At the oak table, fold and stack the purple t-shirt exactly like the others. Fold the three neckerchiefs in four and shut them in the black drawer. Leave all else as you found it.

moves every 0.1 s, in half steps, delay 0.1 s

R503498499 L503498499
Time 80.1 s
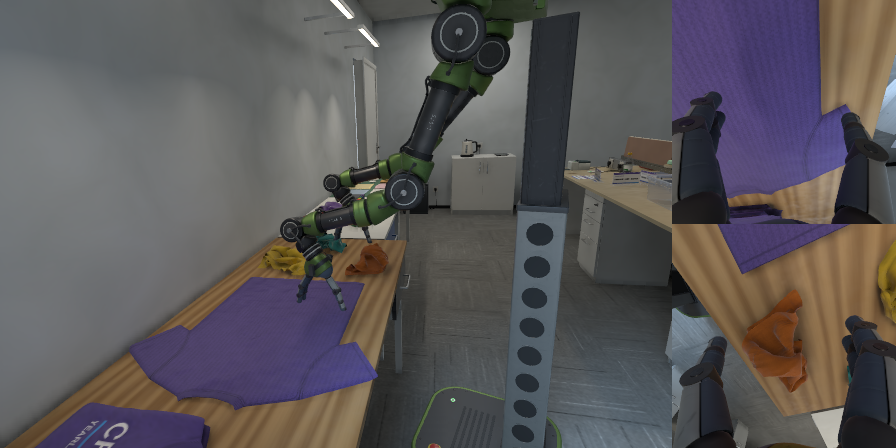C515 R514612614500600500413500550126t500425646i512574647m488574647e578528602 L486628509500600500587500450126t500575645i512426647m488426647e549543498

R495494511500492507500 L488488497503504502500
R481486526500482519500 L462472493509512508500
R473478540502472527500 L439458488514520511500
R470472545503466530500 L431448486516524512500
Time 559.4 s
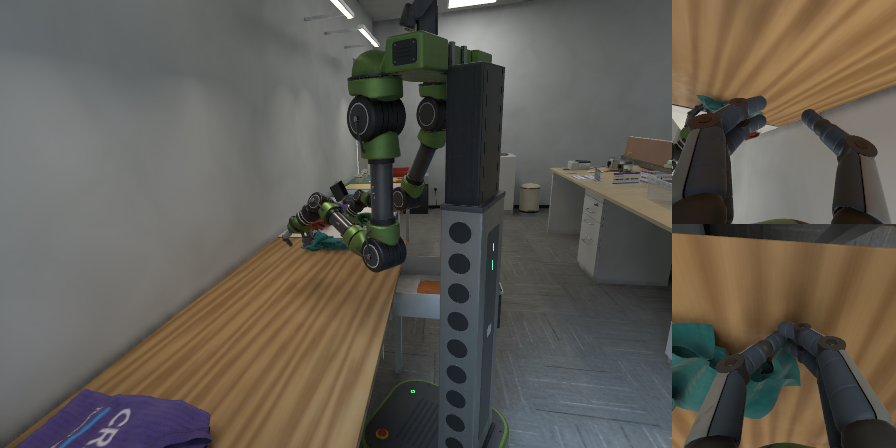C515 R513649713500600500599500490000t500493647i512502647m488505648e574579638 L459611603481579559404498472038t500528645i512473646m488473646e534590507

Rt500525484i500481489m500478488
R505506496t500524485m500479489
Rt500523486
Ri500484491
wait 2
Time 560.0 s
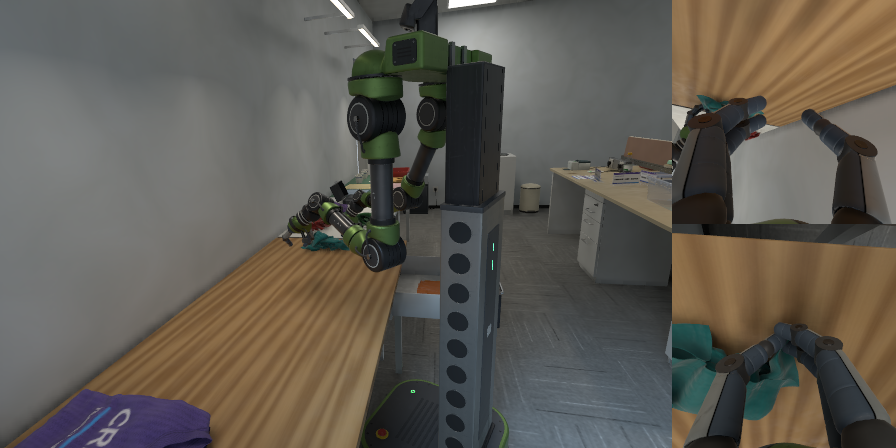C515 R513649713500600500599500490000t500494645i512498646m488504647e574579638 L459611603481579559404498472038t500528645i512473646m488473646e534590507

R502506497
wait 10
R502504497
hold
R502506497
hold
hold
R502504497 L501498498
R502496497e500490500 L501488498e499490502
R502480497e500474500 L501474498e499474502
R502462497e500458500 L501458498e499458502
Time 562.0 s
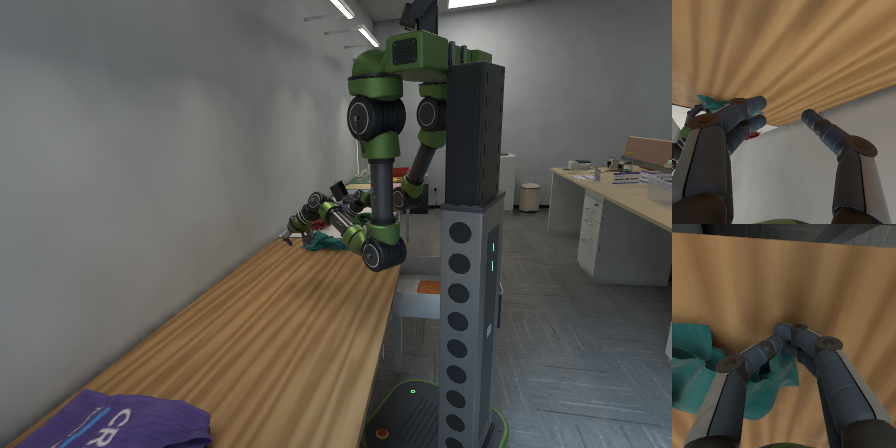C515 R513648712501600499599499490000t500494645i512498646m488504647e574578638 L459609603481579559404498472038t500528645i512473646m488473646e534589507

R501454498e500454500 L501454498e499454502
R502462497e499462502 L502464497e499462502
hold
R501492498
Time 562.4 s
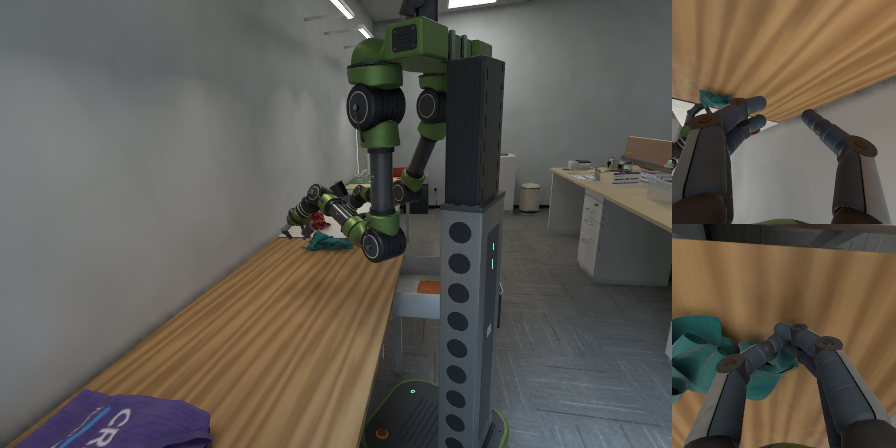C515 R513642712501600500599499490000t500494645i512498646m488504647e574571637 L459603603481579559404498472038t500528645i512473646m488473646e534582507

hold
hold
hold
hold
hold
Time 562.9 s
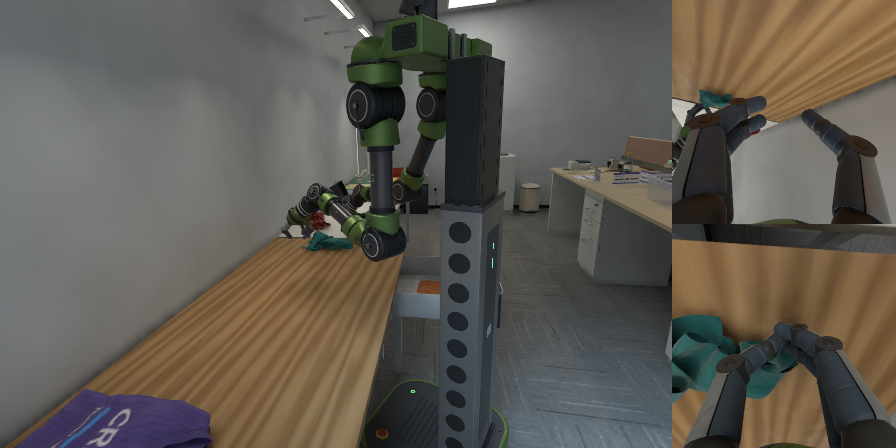C515 R513642713501600500599499490000t500494645i512498646m488504647e574571637 L459603603481579559404498472038t500528645i512473646m488473646e534582507

R493470496504496505500 L501494498503502499500t500499500i500501500m500501500
R485442493507492507500 L500488500504504500500t500497500i500502500m500502500
R480420490508490510500 L500484500506504501500t500500501i500499500m500499500
R481416486508488510500 L500484500509506501500t500500501i500500501m500500501
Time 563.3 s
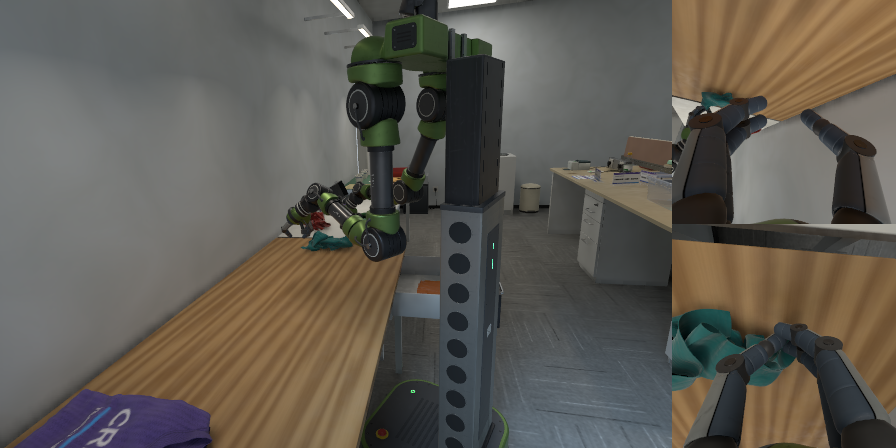C515 R511635712497600503600503493000t500494645i512498646m488504647e575572635 L459602604481577560404498473036t500527646i512474646m488474646e534582507

R479416485507488511500 L501484498t500501500m500499500
R477418484507488511500 L501484498507506500500i500501500
R477418484507488511500 L502484501507506500500
R476418482510488511500 L502484501509506501500
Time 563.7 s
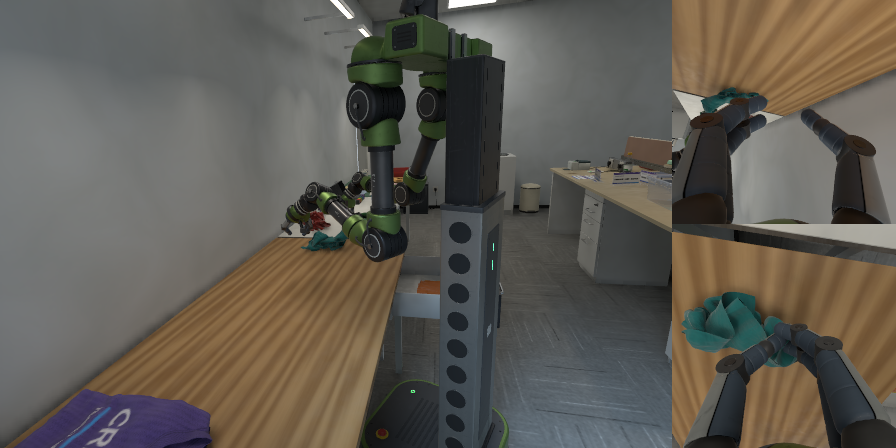C515 R507621710490599507600510501000t500494645i512498646m488504647e576574633 L459599604483575564403499476037t500528646i512474647m488473646e535582506

R475420480511486512500 L502484501509506501500
R474422477514482511500 L503484499
R473422476514480511500 L503484499507504500500m500501500
R472422473516478512500 L502484501507506500500
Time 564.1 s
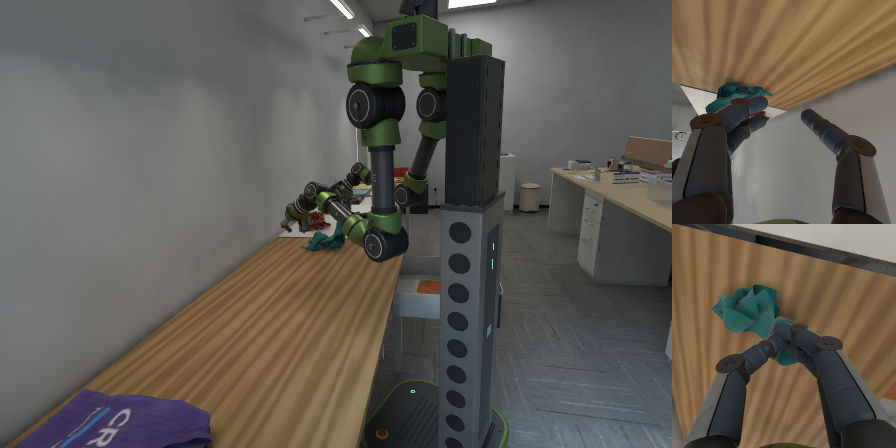C515 R502607707483598513598516511000t500495645i512498646m488504647e576575631 L459596605485572568402500479037t500528646i512474647m488473646e536582505

R470424472515478514500 L502484501509506501500
R470426469515478514500 L502484501508506503500
R470424469516478512500 L502484501506504501500
R468424468516478512500 L500484500507506500500
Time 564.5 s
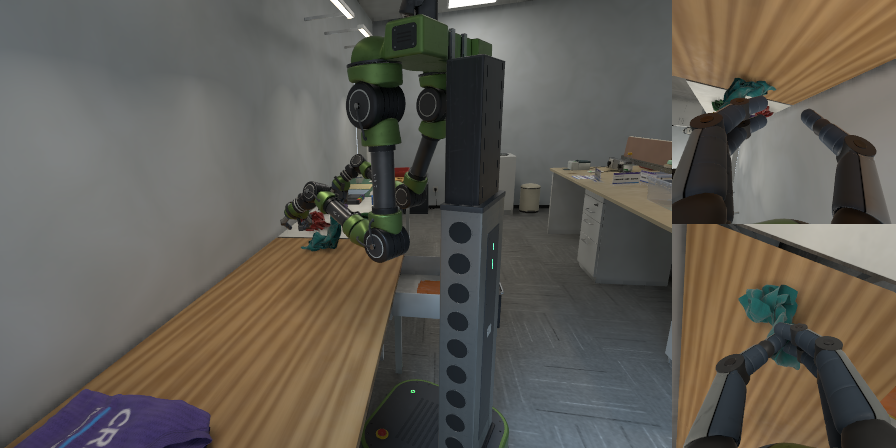C515 R497595702473594519594521525000t500495645i512498646m488504647e576575629 L460594605487569571402500482037t500528646i512474647m488474646e536582505

R469424467516478512500 L500482500507506500500
R467426466516478512500 L500482500509506501500
R470426465516478512500 L502484501509504501500
R470426465514478511500 L502484501509504501500
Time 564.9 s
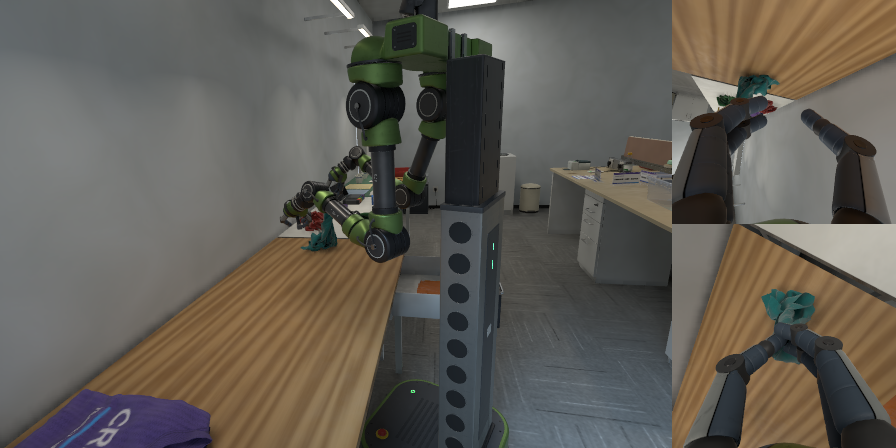C515 R491582697464590525589525539000t500495645i512498646m488504647e574575629 L459591606490565575401501486037t500528646i512474647m488474646e537582505

R470426465514478511500 L502484501507506500500
R472426466516478512500 L502484501506506501500
R473426464518480513500 L502484501506506501500
R473426464519484512500 L502484501507506500500
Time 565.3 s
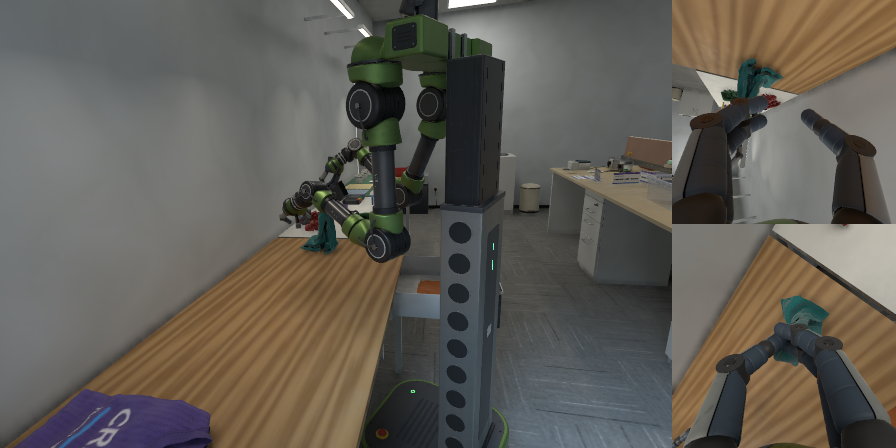C515 R486570691455585528581526553000t500495645i512498646m488504647e572574629 L460588606492562578401501489037t500528646i512474647m488474646e537582505

R471426463519486512500 L503484499507506500500
R471426463519486512500 L503484499509506501500
R472426461519486512500 L502484501509504501500
R472426461519486512500 L502484501509504501500
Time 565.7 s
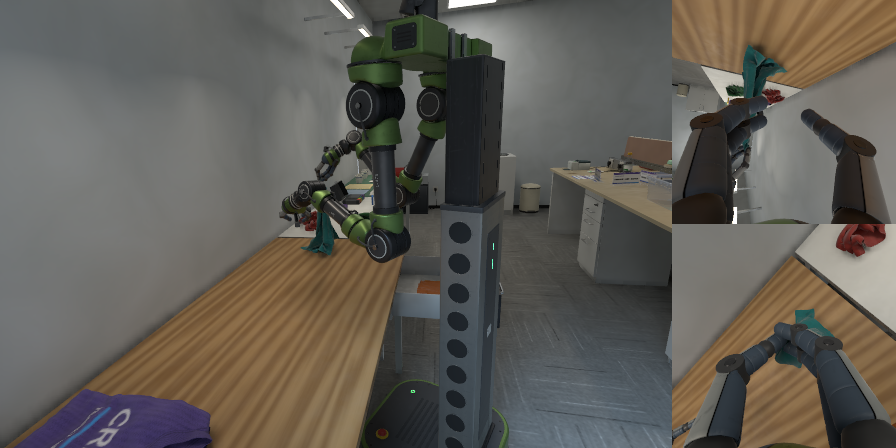C515 R480557685447578533574525562000t500495645i512498646m488504647e568573630 L460586607494559581400501492037t500528646i512474647m488474646e537582505

R472426461519486512500 L502484501506506501500
R474426463519486512500 L502484501506506501500
R475426461520486510500 L502484501507506500500
R477426462520486510500 L502484501507504500500
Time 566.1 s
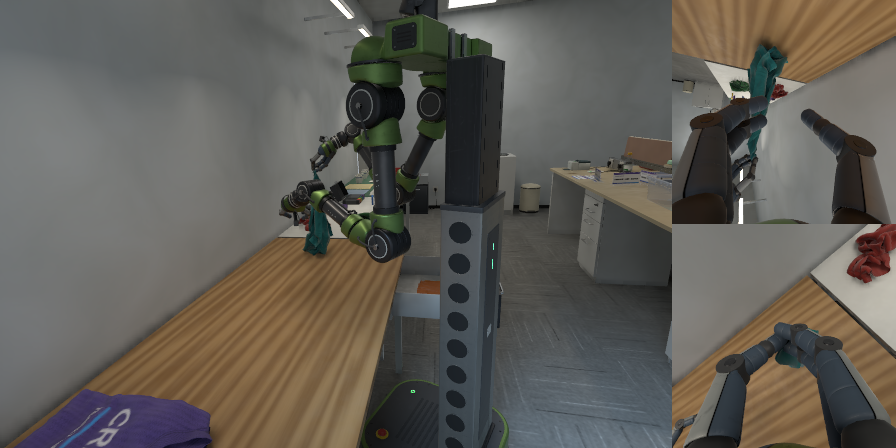C515 R475544679439571537568522570000t500495645i512498646m488504648e564571630 L460583607497555583400501496037t500528646i512474647m488474646e537582505

R477426462519486512500 L502484501507504500500
R479426461519486512500 L502484501509506501500
R479428461519486512500 L502484501
R482428461521486511500 L502484501507506500500
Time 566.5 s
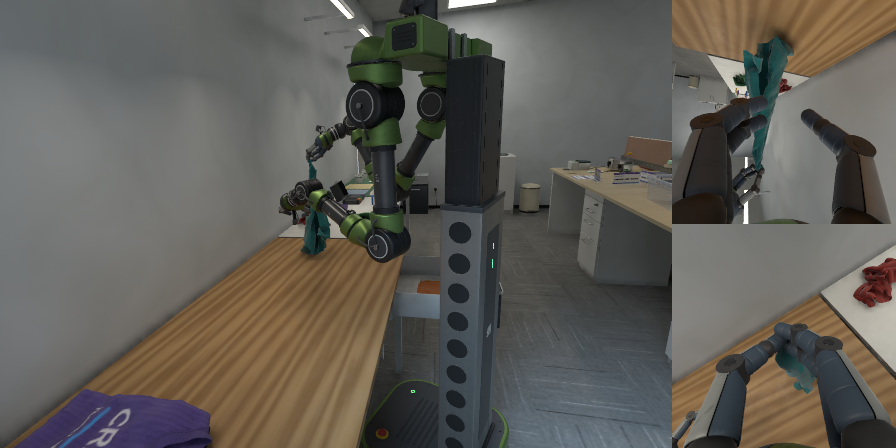C515 R471532673432562539560517578000t500495645i512498646m488504648e559569631 L460581608499552586400501498037t500528646i512474647m488474646e537582505

R484428462524488510500 L503484502507506500500
R485428463528492508500 L502484501509506501500
R485428463532494506500 L502484501508506503500
R487428461535496505500 L502484501508506503500
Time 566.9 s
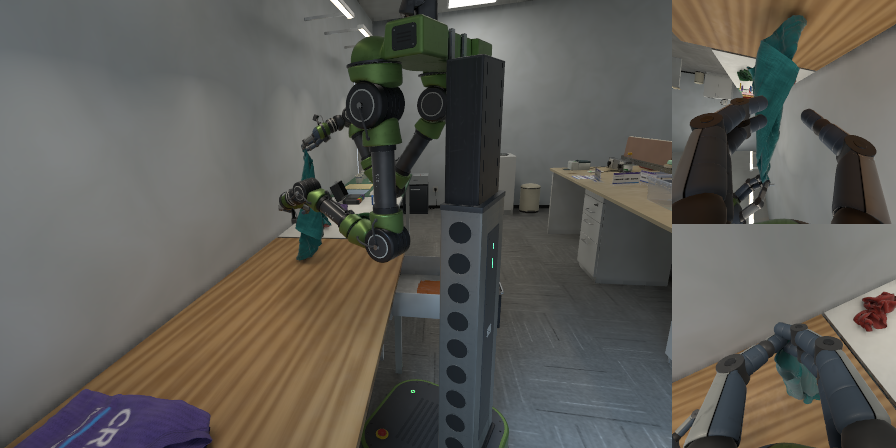C515 R468520667427552544555507583000t500495645i512498646m488504648e554566631 L460578608502548588400501502037t500528646i512474647m488474646e537582505

R488428462535496505500 L502484501507504500500
R490430463535496505500 L502484501507504500500
R490430463535496505500 L503482502507506500500
R491434466532498506500 L503484502506506501500
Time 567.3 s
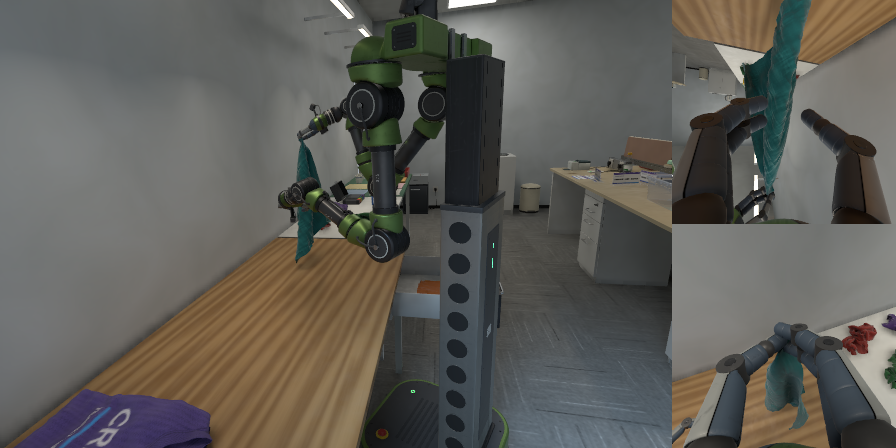C515 R465507661424540552553491584000t500495645i512498646m488504648e547562629 L460575609505544590400501505037t500528646i512474647m488474646e537582506

R496454476521498504500 L502488501
R498476487
R503490495504500500500
hold
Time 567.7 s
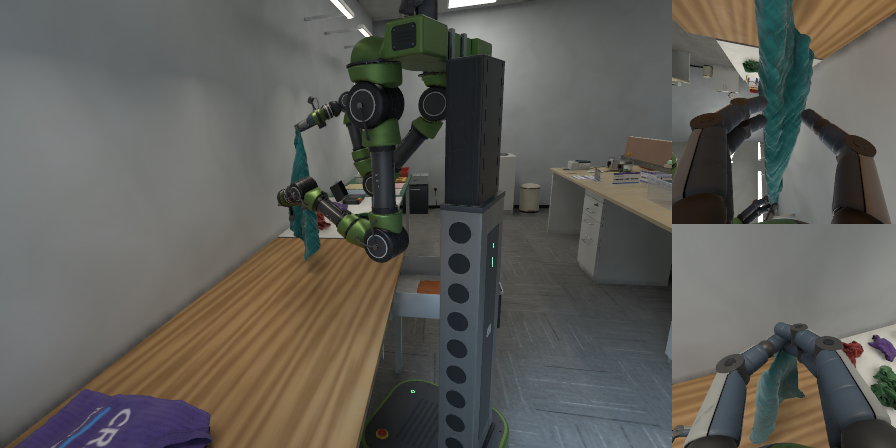C515 R464502658424534555553484584000t500495645i512498646m488504648e543560628 L460574609506543590400500507037t500528646i512474647m488474646e536582506

hold
hold
hold
hold
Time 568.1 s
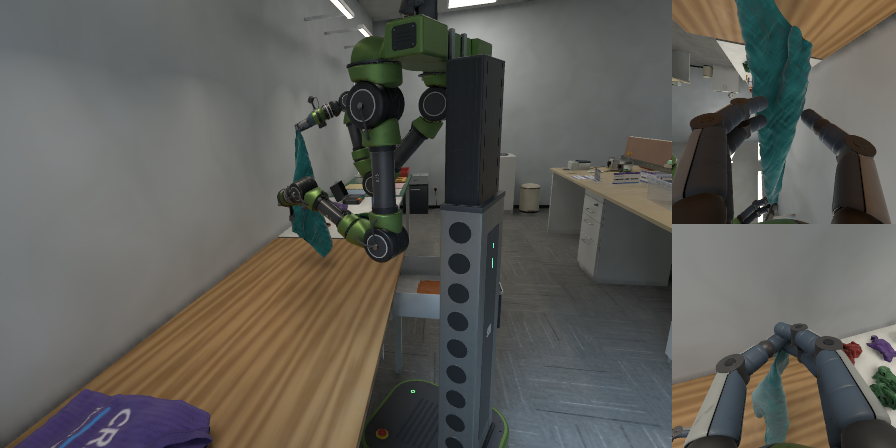C515 R464501658424534555553484583000t500495645i512498646m488504648e543560628 L460574609506543590400500507037t500528646i512474647m488474646e536582506

R503500499
hold
hold
R503500499
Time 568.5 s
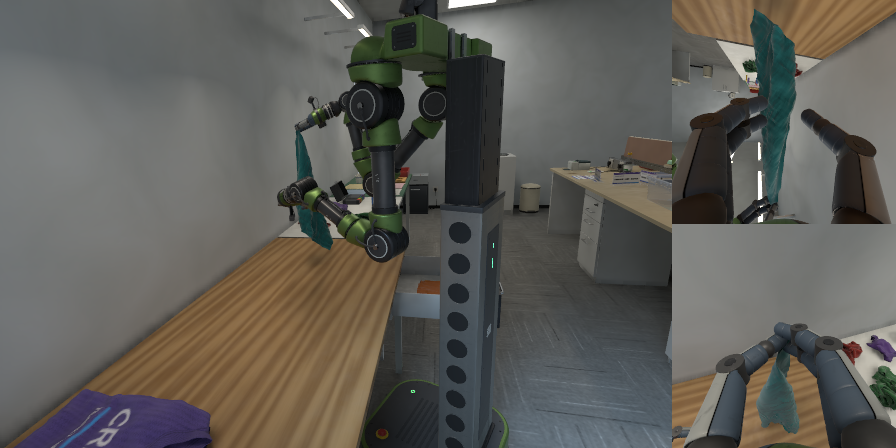C515 R464502658424534555553484583000t500495645i512498646m488504648e543560628 L460574609506543590400500507037t500528646i512474647m488474646e536582506

hold
hold
hold
hold
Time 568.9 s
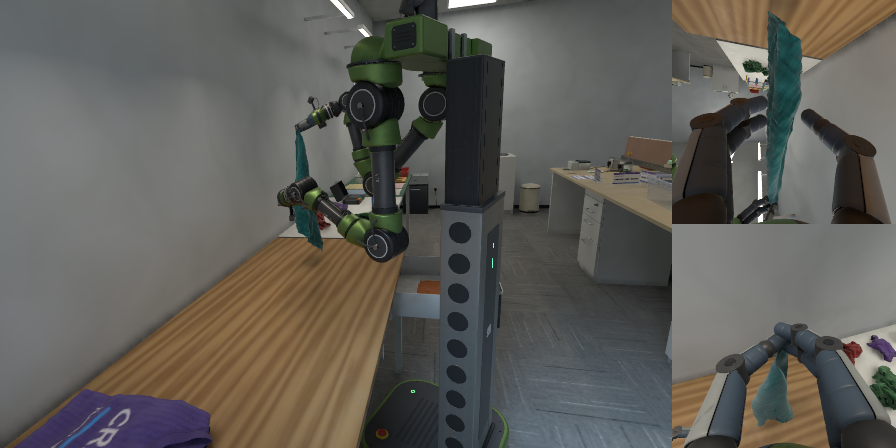C515 R464502658424534555553484583000t500495645i512498646m488504648e543560628 L460574609506543590400500507037t500528646i512474647m488474646e536582506

hold
hold
hold
hold
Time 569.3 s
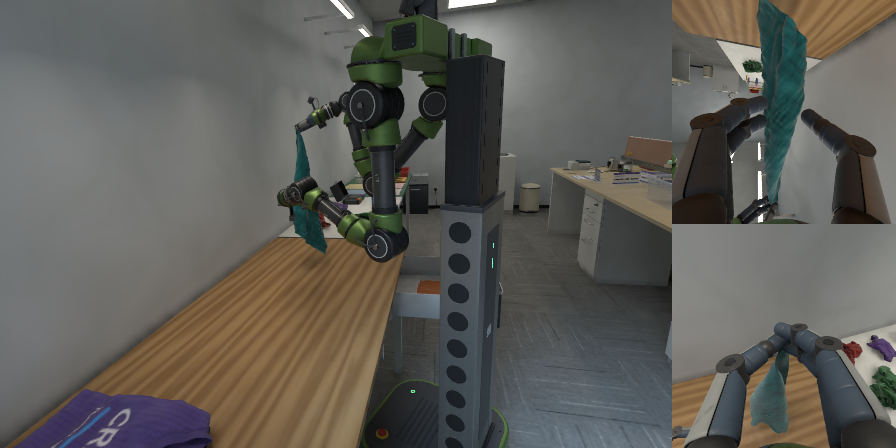C515 R464502658424534555553484583000t500495645i512498646m488504648e543560628 L460574609506543590400500507037t500528646i512474647m488474646e536582506

hold
hold
hold
hold
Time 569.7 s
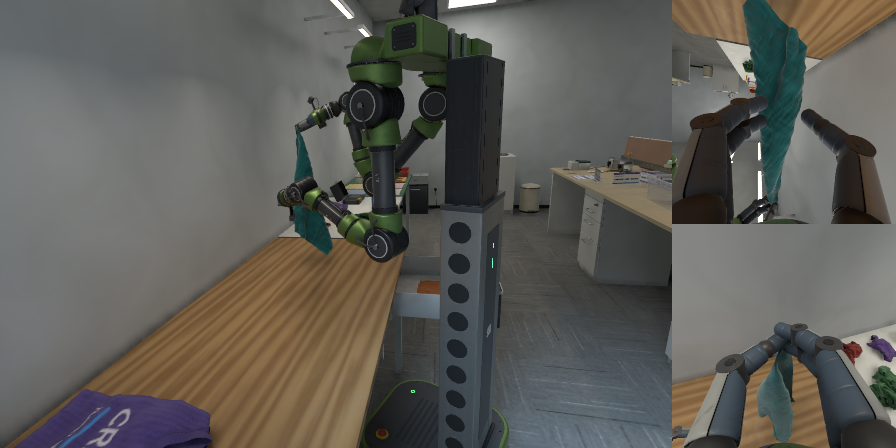C515 R464502658424534555553484583000t500495645i512498646m488504648e543560628 L460574609506543590400500507037t500528646i512474647m488474646e536582506

hold
hold
hold
hold
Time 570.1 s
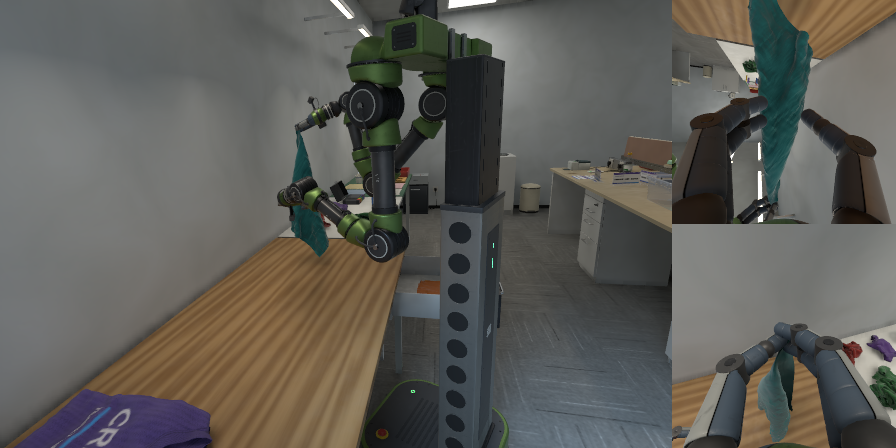C515 R464502658424534555553484583000t500495645i512498646m488504648e543560628 L460574609506543590400500507037t500528646i512474647m488474646e536582506

hold
hold
hold
hold
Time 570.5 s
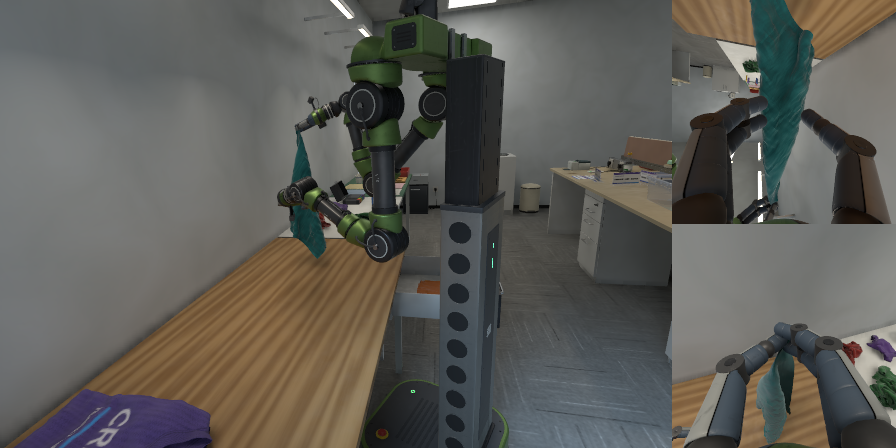C515 R464502658424534555553484583000t500495645i512498646m488504648e543560628 L460574609506543590400500507037t500528646i512474647m488474646e536582506

hold
hold
hold
hold
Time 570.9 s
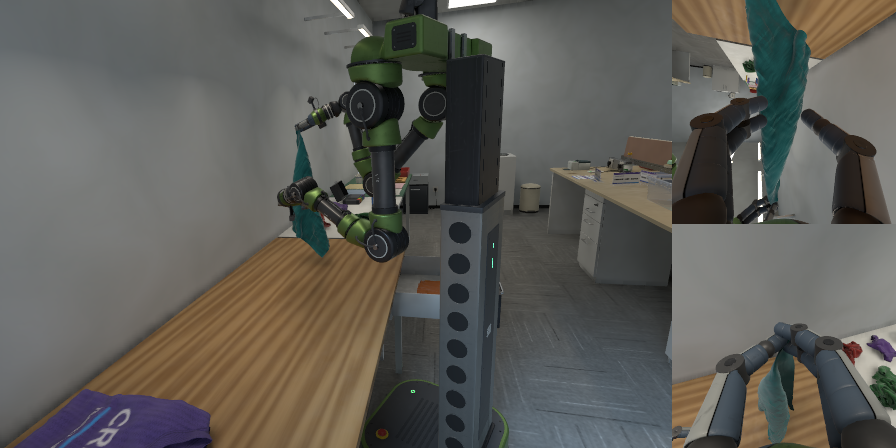C515 R464502658424534555553484583000t500495645i512498646m488504648e543560628 L460574609506543590400500507037t500528646i512474647m488474646e536582506

hold
hold
hold
hold
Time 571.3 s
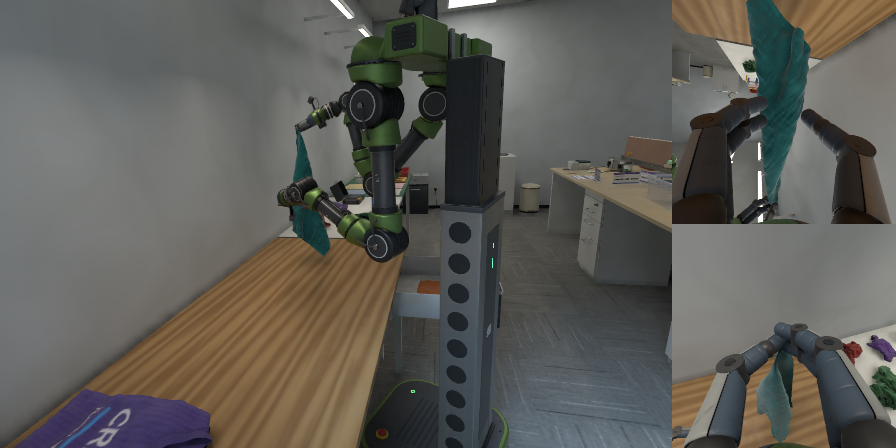C515 R464502658424534555553484583000t500495645i512498646m488504648e543560628 L460574609506543590400500507037t500528646i512474647m488474646e536582506

hold
hold
hold
hold
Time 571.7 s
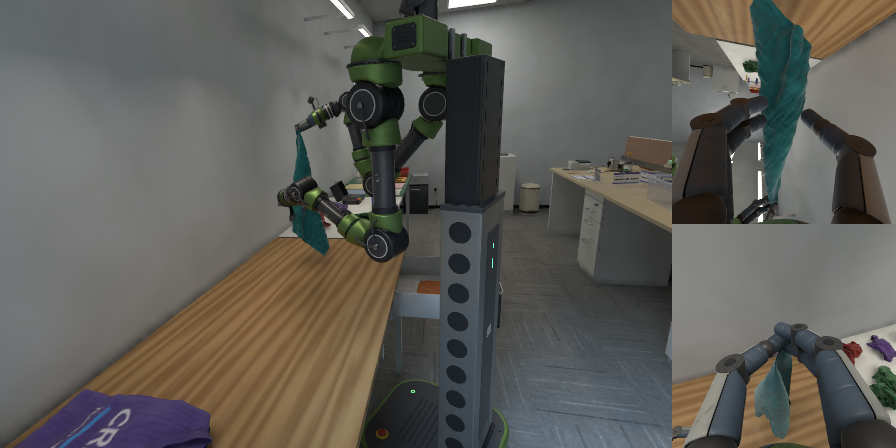C515 R464502658424534555553484583000t500495645i512498646m488504648e543560628 L460574609506543590400500507037t500528646i512474647m488474646e536582506

hold
hold
hold
hold
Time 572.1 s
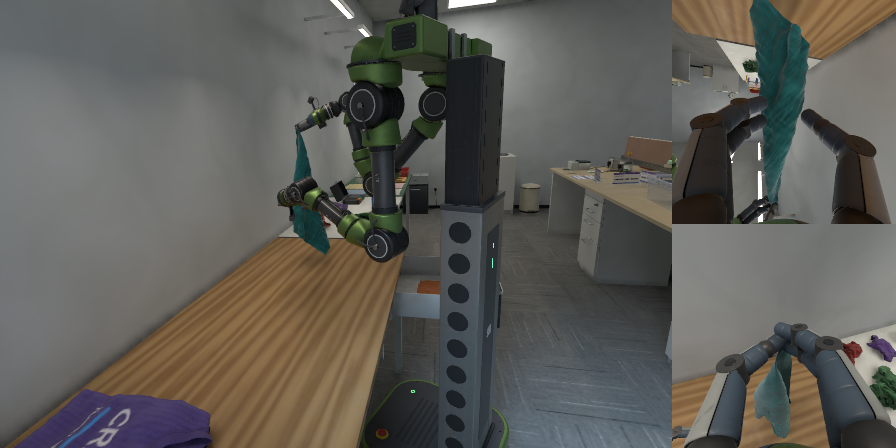C515 R464502658424534555553484583000t500495645i512498646m488504648e543560628 L460574609506543590400500507037t500528646i512474647m488474646e536582506

hold
hold
hold
hold
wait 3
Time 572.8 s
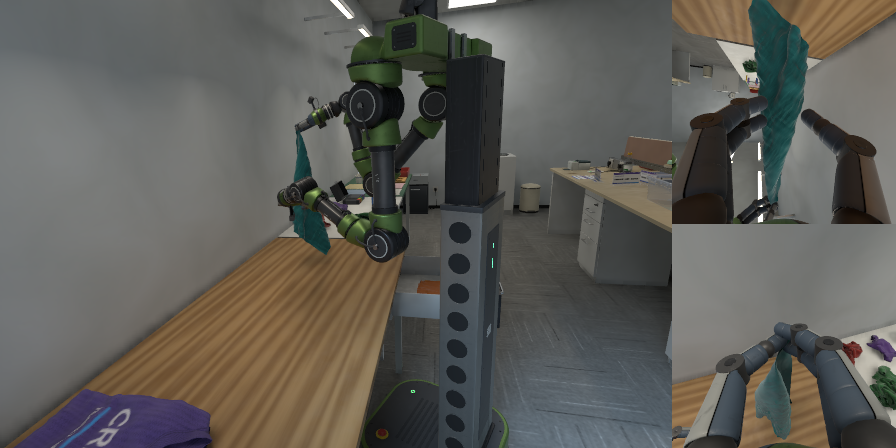C515 R464502658424534555553484583000t500495645i512498646m488504648e543560628 L460574609506543590400500507037t500528646i512474647m488474646e536582506

hold
hold
hold
hold
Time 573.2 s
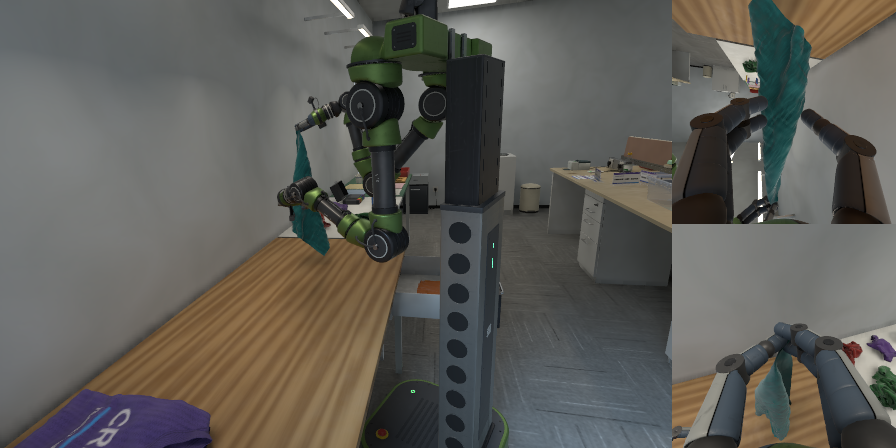C515 R464502658424534555553484583000t500495645i512498646m488504648e543560628 L460574609506543590400500507037t500528646i512474647m488474646e536582506

hold
hold
hold
hold
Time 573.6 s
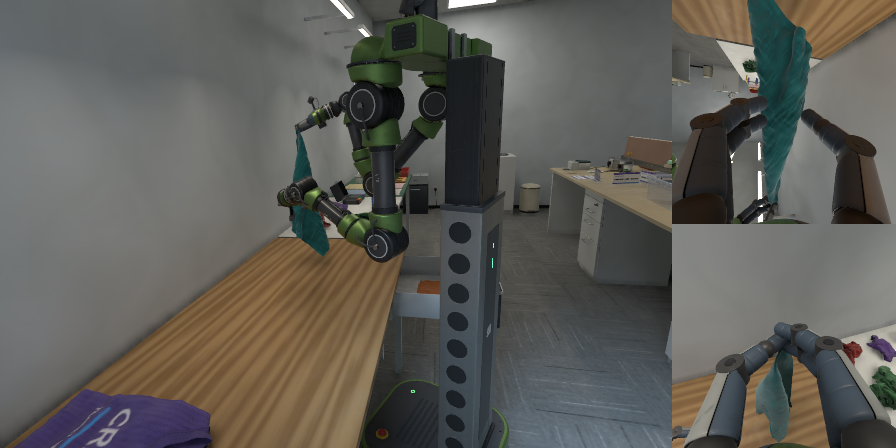C515 R464502658424534555553484583000t500495645i512498646m488504648e543560628 L460574609506543590400500507037t500528646i512474647m488474646e536582506

hold
hold
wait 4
R503498499500502500500
R504498498499510502500 L509500496503498499500
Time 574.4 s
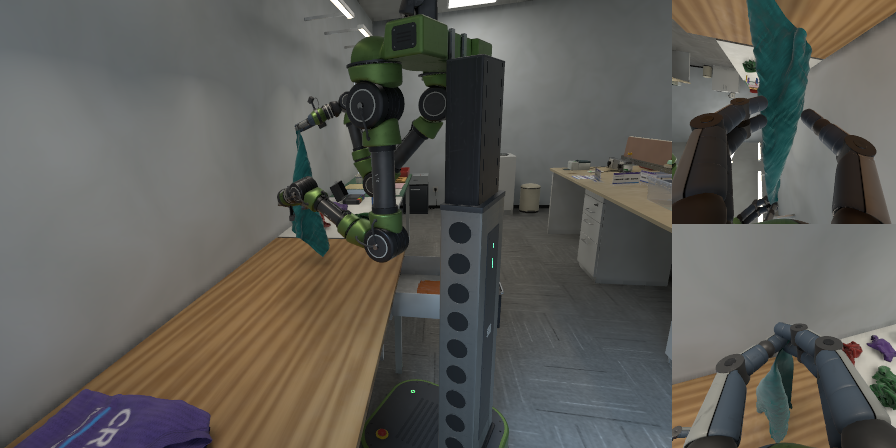C515 R464502658424534555553484583000t500495645i512498646m488504648e543560628 L460574609506543590400500507037t500528646i512474647m488474646e536582506

R504498498499520502500 L517502496503496499500
R504498498500528504500 L522504495503494499500
R502498497500532504500 L525504494502494501500
R502498497500534504500 L524504496502494501500
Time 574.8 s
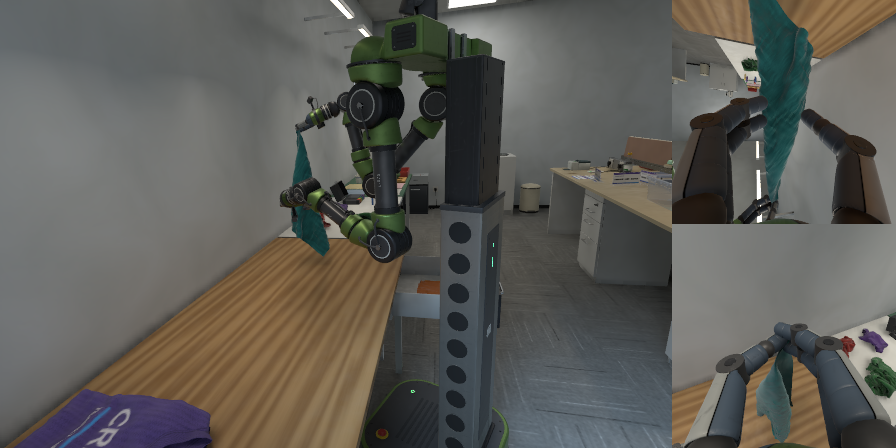C515 R465502659432533565564485575000t500495645i512498646m488504648e542561623 L463575609503542591400500504037t500528646i512474647m488474646e539582503

R501498498500534504500 L522504495502494501500
R503500499498534503500 L521506497502492501500
R503500499498534503500 L523506498503492499500
R503498499498534503500 L523504498503492499500
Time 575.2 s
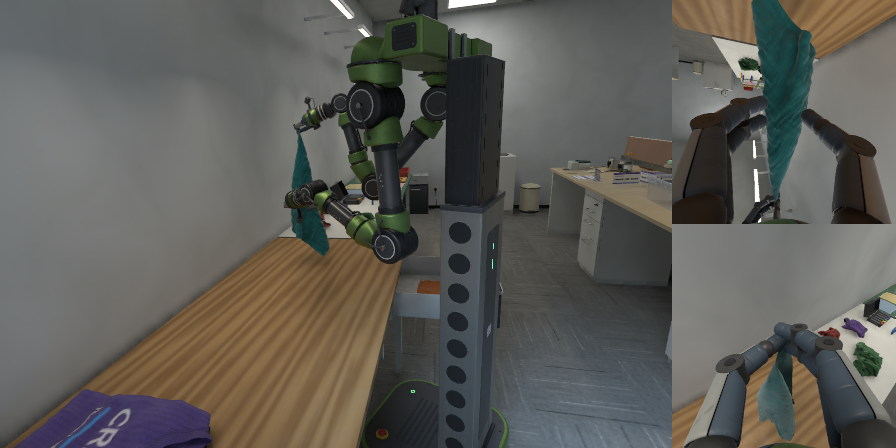C515 R465502659445533577578487561000t500495645i512498646m488504648e540561617 L466576608499541591400500499037t500528646i512474647m488474646e542581500

R503496499500532504500 L523504498
R503498499500532504500 L522504499502494501500
R503498499500532504500 L522506499502494501500
R503498499500534504500 L522506499502492501500
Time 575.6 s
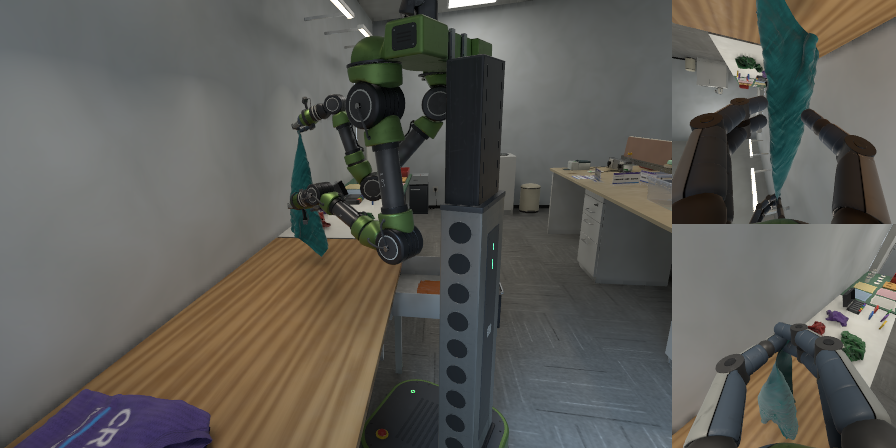C515 R465502659460532586589490545000t500495645i512498646m488504647e538561612 L470577608496540592400500496037t500528646i512474647m488474646e544581496

R503498499499534502500 L520504498
R503498499498534503500 L520504498501494498500
R503498499498534503500 L519504500501494498500
R503498499500532504500 L521504501502492501500
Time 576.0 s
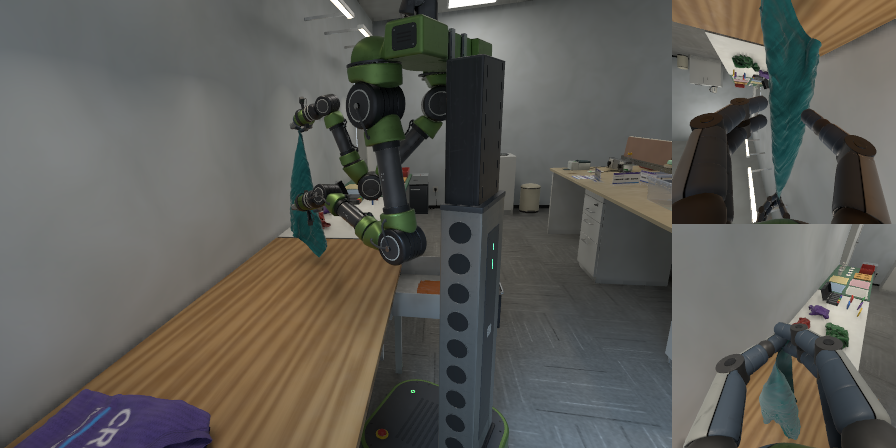C515 R466502660478533592596492526000t500495645i512498646m488504647e535558607 L472578608492539592400500492037t500528646i512474647m488474646e546580493

R502500501501532503500 L521504501502492501500
R502498501501532503500 L521506501
R503498502501534503500 L520506503500494500500
R502498501501534503500 L518506504500494500500
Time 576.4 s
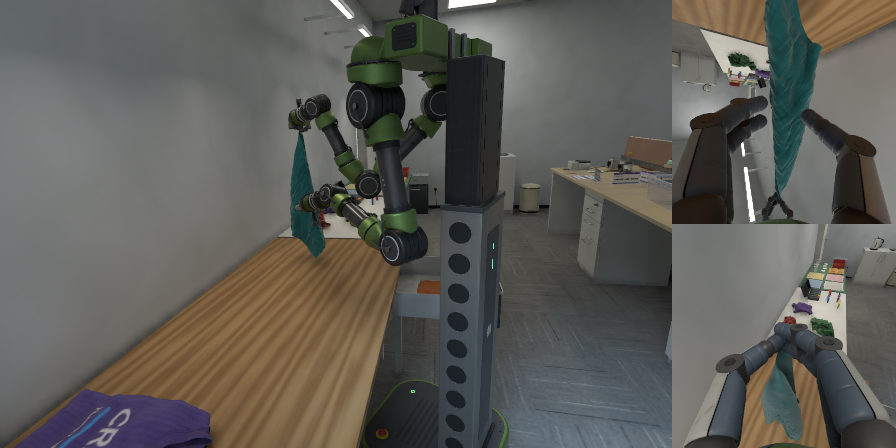C515 R466502660495532595600493507000t500495645i512498646m488504647e531556605 L475579608489538592401500488037t500528646i512474647m488474646e546579489

R502500501502534504500 L520504505500494500500
R502498501502532504500 L519504507500494500500
R503498502502532501500 L519504507500494500500
R503498502502532501500 L521506508502494501500
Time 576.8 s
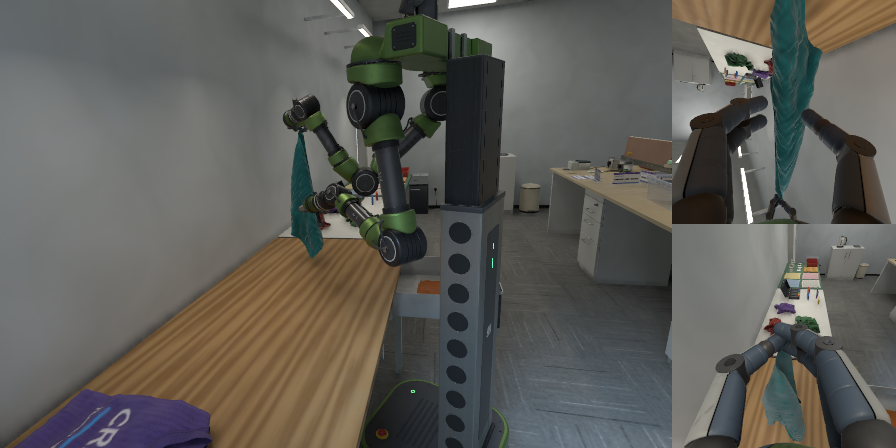C515 R466502660513531594599495487000t500495645i512498646m488504647e528552603 L478580609485538591401500484037t500528646i512474647m488474646e544579488

R503498502502532501500 L520506510502494501500
R503500502501534503500 L520506510500494500500
R502498504501534503500 L519504512500494500500
R502498504502534504500 L519504512500494500500
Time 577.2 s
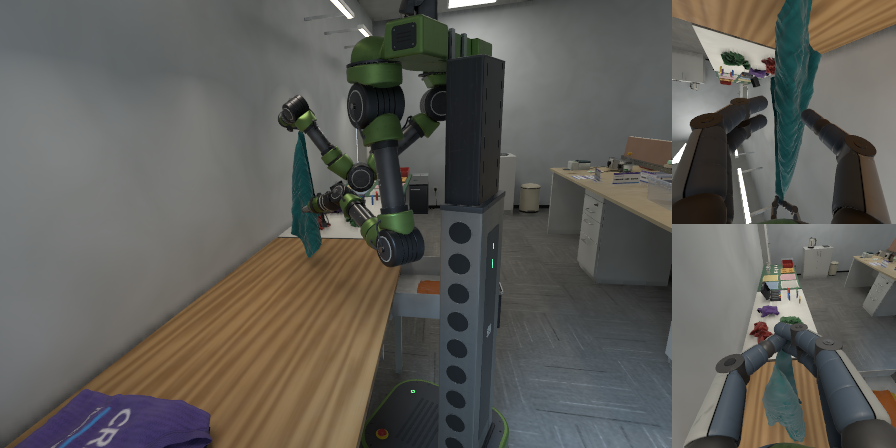C515 R467502661532531590595496468000t500495645i512498646m488504647e524548602 L481581610482538591402500480037t500528646i512474647m488474646e542579486

R502498504502532504500 L520504513502494501500
R503498502501532503500 L520506513502494501500
R505500503501532503500 L519504514500494500500
R504498505502532501500 L519504514500494500500
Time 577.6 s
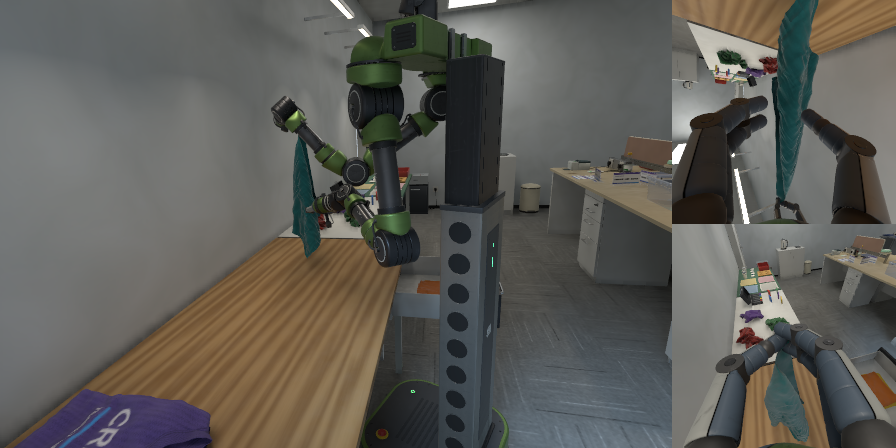C515 R467502661548531582587498450000t500495645i512498646m488504647e520542603 L484582613478537590403500476037t500528646i512474647m488474646e540579486

R504500505502532501500 L518504516500494500500
R504498505501534503500 L518506516500494500500
R505498503501532503500 L518504516
R503498502501522503500 L514502511502496501500
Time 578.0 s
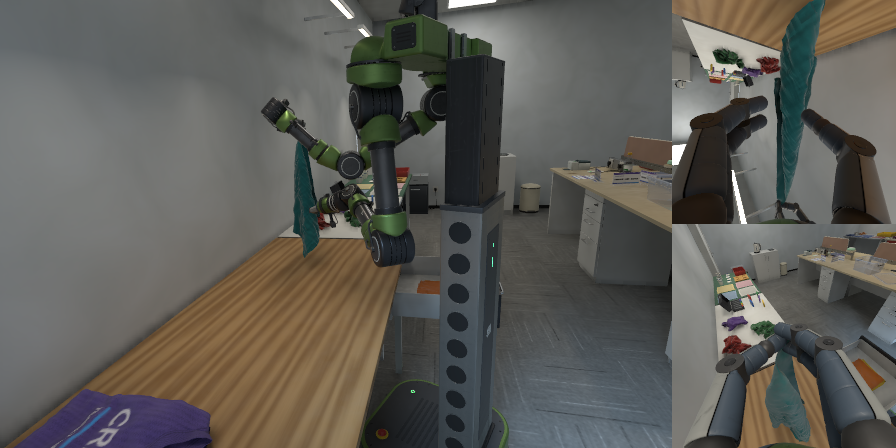C515 R467502661563531572575499434000t500495645i512498646m488504647e515535605 L486583615475537589404500473037t500528646i512474647m488474646e537580488

hold
hold
L503500499500500500500
hold
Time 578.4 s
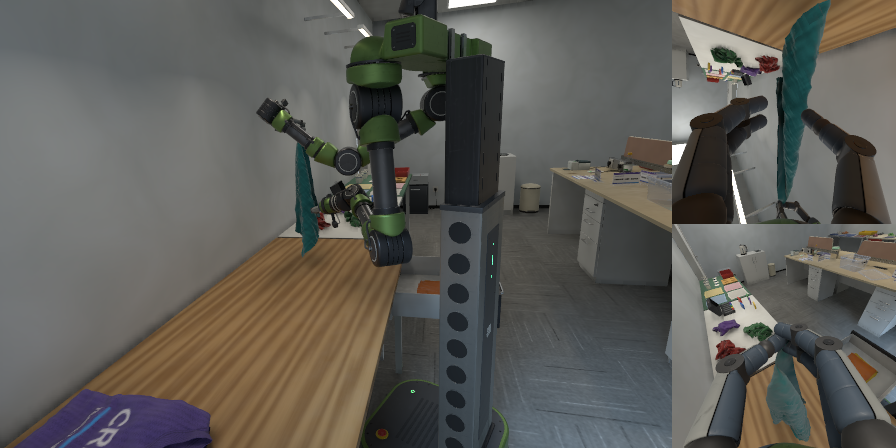C515 R467502661566531569572500431000t500495645i512498646m488504647e514534605 L487583616474537589404500472037t500528646i512474647m488474646e537580489

hold
hold
hold
hold
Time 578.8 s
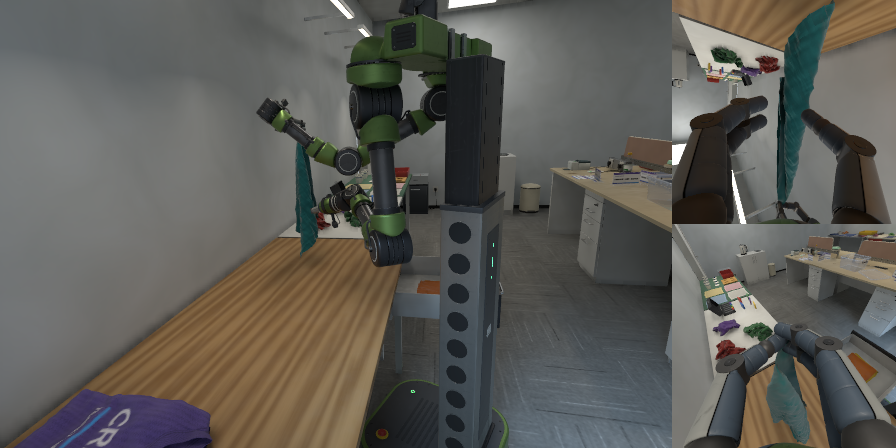C515 R467502661566531569572500431000t500495645i512498646m488504647e514534605 L487583616474537589404500472037t500528646i512474647m488474646e537580489

hold
L504498500
R506498501
hold
L503498502
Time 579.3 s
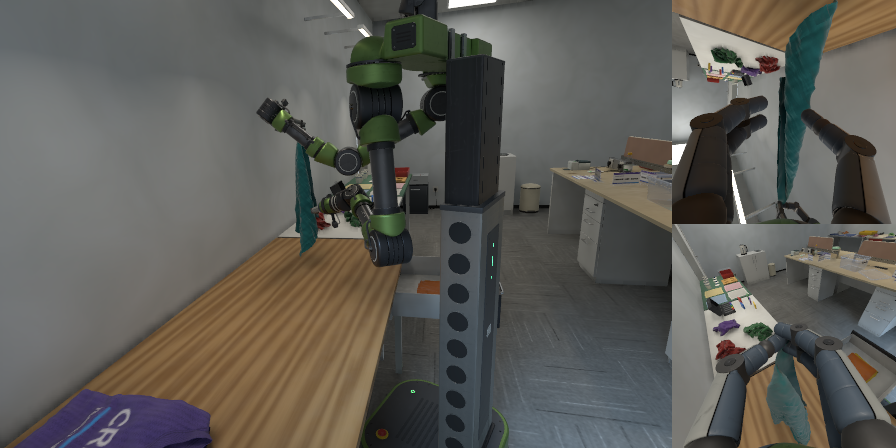C515 R467502661566531569572500431000t500495645i512498646m488504647e515534605 L487583616474537589404500472037t500528646i512474647m488474646e537580489

hold
hold
hold
hold
